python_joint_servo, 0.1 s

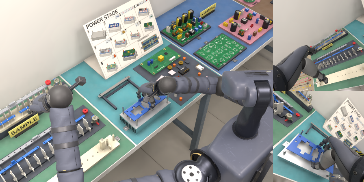R joints 55 18 -59 109 26 -101 61, 533 -23 83, 0 -1 -100, 100 3 0, 44, tips 15 7 125, 16 86 126, 6 45 62, -10 43 56, -21 40 53. L joints 98 67 -59 94 74 -97 30, 540 421 353, 0 0 -100, -99 -17 0, 96, tips 15 12 123, 21 -106 124, 4 -106 125, -13 -107 122, -28 -104 102. Torso joints 629. Base. Camera -208 688 1333, 49 -44 -75, -65 -76 1
right.servo_j([0.965, 0.312, -1.032, 1.898, 0.446, -1.766, 1.073])
right.gripper.move(0.044)
right.move_thumb(0.015, 0.007, 0.125)
right.move_index(0.016, 0.086, 0.126)
right.move_middle(0.006, 0.045, 0.062)
right.move_ring(-0.010, 0.043, 0.056)
right.move_little(-0.021, 0.040, 0.053)
left.servo_j([1.711, 1.168, -1.036, 1.633, 1.292, -1.692, 0.531])
left.gripper.move(0.096)
left.move_thumb(0.015, 0.012, 0.123)
left.move_index(0.021, -0.106, 0.124)
left.move_middle(0.004, -0.106, 0.125)
left.move_ring(-0.013, -0.107, 0.122)
left.move_little(-0.028, -0.104, 0.102)
torso.move(0.629)
base.move(0.000, 0.000, 0.000)

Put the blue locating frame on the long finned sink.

right.servo_j([0.952, 0.315, -1.039, 1.893, 0.434, -1.749, 1.074])
right.gripper.move(0.029)
right.move_thumb(0.016, 0.025, 0.124)
right.move_index(0.016, 0.070, 0.125)
right.move_middle(0.006, 0.045, 0.063)
right.move_ring(-0.011, 0.043, 0.056)
right.move_little(-0.020, 0.039, 0.054)
